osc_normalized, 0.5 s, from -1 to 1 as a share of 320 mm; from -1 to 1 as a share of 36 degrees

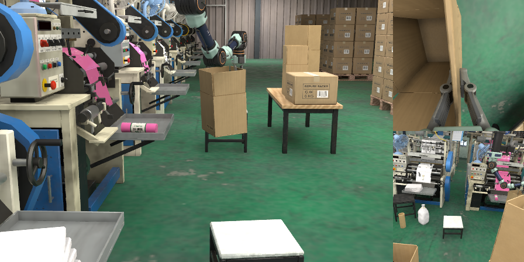R 391 -369 755, 4 -1 -100, 10 -100 1, 3. Base. Camera -2221 516 1017, 95 -23 -20, -24 -97 0

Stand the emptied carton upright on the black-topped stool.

[0.002, 0.000, -0.006, 0.049, -0.011, -0.039, 1.00, 0.000, 0.000, 0.000]
